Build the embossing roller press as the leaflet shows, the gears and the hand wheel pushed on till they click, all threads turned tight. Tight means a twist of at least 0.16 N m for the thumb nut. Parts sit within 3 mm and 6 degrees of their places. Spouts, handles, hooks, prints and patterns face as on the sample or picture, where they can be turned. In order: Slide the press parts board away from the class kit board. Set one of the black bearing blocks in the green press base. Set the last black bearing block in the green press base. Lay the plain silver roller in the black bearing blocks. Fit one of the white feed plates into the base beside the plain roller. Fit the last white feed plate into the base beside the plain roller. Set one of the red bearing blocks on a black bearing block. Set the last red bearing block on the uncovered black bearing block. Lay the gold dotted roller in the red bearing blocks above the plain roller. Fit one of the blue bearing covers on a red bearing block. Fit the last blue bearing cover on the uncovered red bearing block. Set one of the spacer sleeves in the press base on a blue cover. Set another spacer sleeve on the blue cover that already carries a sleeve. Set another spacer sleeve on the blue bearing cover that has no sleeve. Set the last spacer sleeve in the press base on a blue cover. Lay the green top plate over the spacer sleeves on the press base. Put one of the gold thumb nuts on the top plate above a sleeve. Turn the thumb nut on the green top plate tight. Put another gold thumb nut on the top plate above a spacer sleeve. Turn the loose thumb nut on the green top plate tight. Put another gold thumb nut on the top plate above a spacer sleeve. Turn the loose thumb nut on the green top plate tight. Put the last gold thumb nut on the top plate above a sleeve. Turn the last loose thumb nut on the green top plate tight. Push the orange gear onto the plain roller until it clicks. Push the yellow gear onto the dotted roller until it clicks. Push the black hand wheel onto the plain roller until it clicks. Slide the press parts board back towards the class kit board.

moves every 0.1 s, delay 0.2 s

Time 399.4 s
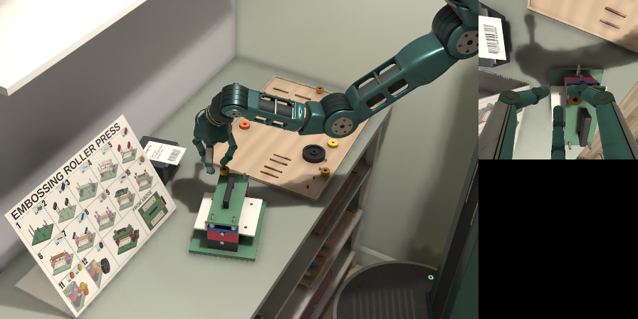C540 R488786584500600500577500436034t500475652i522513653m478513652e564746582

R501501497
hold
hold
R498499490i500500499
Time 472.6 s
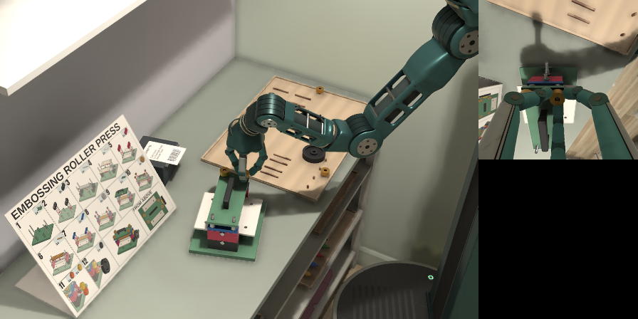C540 R507789579500600499571499430020t500480652i515509652m485509652e578759580

R500501500500456500500t500501500i497498499m503498499
R501501501500443500500t500507498i490494496m509495496
R500500501500445500500t500511495i484491492m515491492
R499499501500466500500t500513494i483490491m516490491
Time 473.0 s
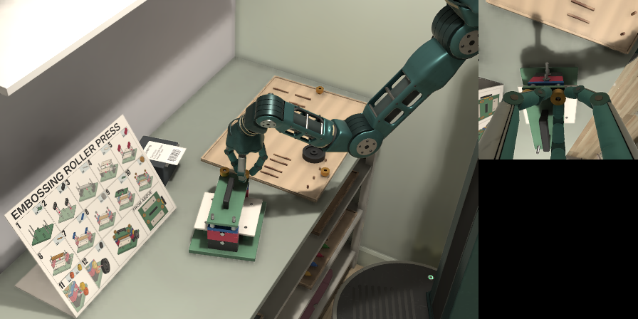C540 R507789579500600500583500444023t500479652i517510653m484509652e580760581

R499499500500492500500
R499499500499521500500
R500499500499543500500t500511495
R500500500500554501500
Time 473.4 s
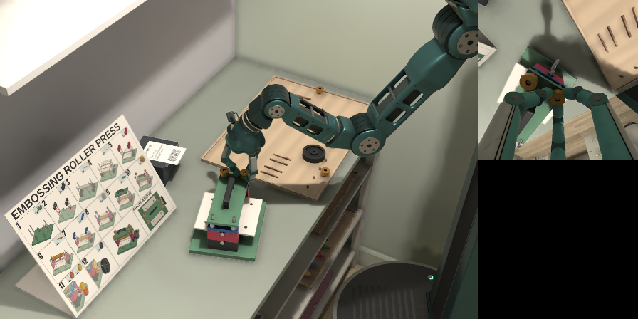C540 R507790579501600500599499490020t500481651i515509652m485509652e582762585

R499500500501554501500t500509497i488493494m512493494
R499499500501536500500t500503499i496498498m504498498
R499500500501516500500t500499500i501500500m499500500
R499500501t500499499i501501500m499501500
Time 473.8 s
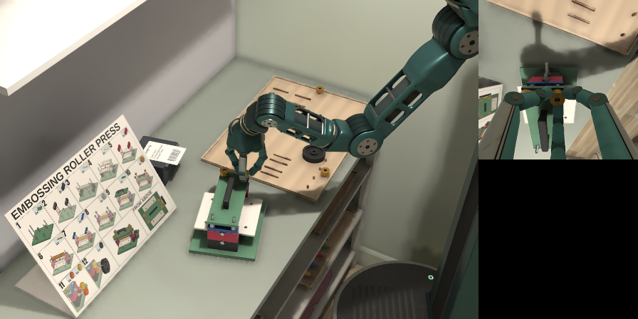C540 R507789579500600499571500430020t500480652i515509652m484509652e578759580

Rt500498500i501501500m499501500
Rt500498500i501501500m498501500
Rt500499500i501501499
R500500500500496499500
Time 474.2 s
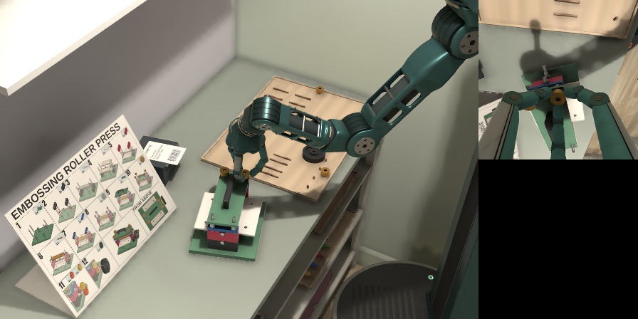C540 R507789579499600500561500421025t500478652i517510653m482510653e577758579

R500500500499477499500t500501500
R500501500499455500500t500501501i498499501m503498500
R501501501500443500500t500503501
R501499500500445501500t500501500i499499500m502499499
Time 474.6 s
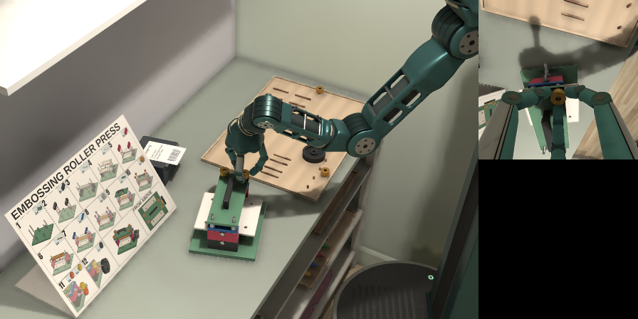C540 R507789579501600499577499436027t500478652i519511652m481511653e578758580

R500499500500466501500t500506497i493496496m508495496
R499500500500492501500t500510495i487492493m514492493
R500500500500522500500t500513494i484491491m517490491
R500500500500544500500t500511495
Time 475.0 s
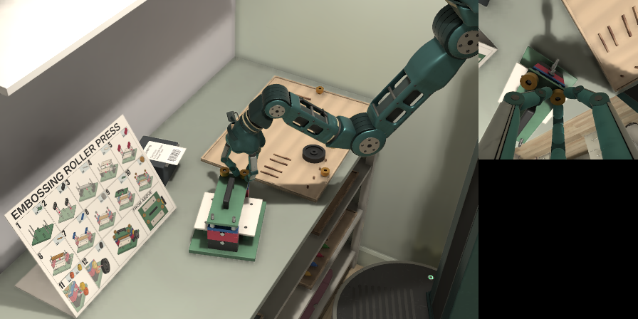C540 R507789579500600500600500491021t500480652i516509652m484509652e582762585

R500500500500554500500
R500500501500553500500t500509496i489493494m511494494
R499499501500536500500t500503499i496498499m504498499
R499499501501512500500t500499500i501500500m499500500
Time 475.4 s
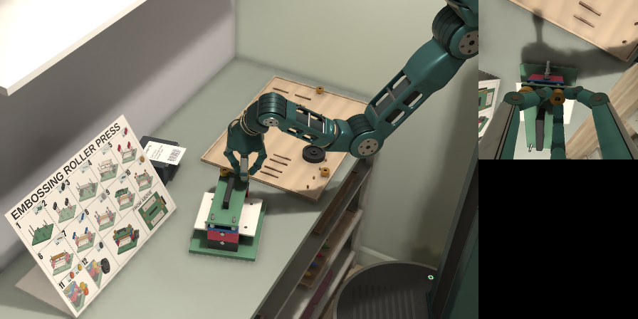C540 R507790579500600499577500437020t500480652i515509651m485508652e580760582

R500500501500481500500t500499500i501501500m499501500
R501500501500456500500t500501500i497498499m503498499
R501500501500443500500t500506498i490494496m509495496
R500500500500445500500t500511495i485491492m515491492
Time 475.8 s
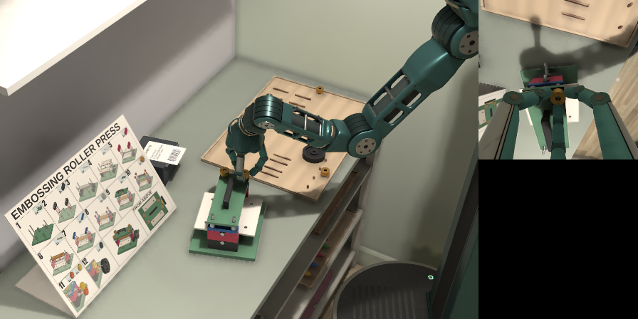C540 R507789579500600499576500435024t500479652i518510652m484509652e578759580

R499500500500465501500t500513494i484491491m517490490
R499500500500491501500m516491491
R499500500499521500500t500511495i485491492
R499500500499543500500
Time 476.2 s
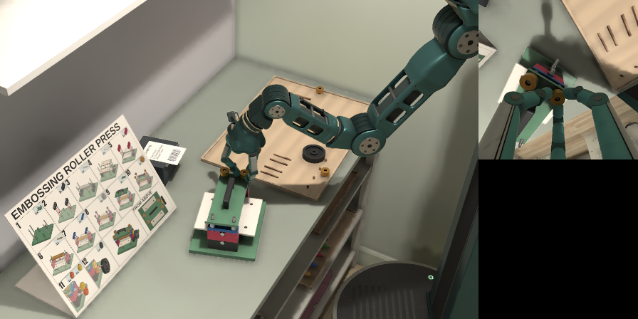C540 R507789579500600500600500490020t500480651i515509652m485509652e582762585

R499500500500554500500t500509496i487493493m514492493
R499500500501554500500t500508497i490494495m511494495
R499499500501536500500t500503499i497498498m504498498
R499500500501512500500t500499500i501500500m499500500
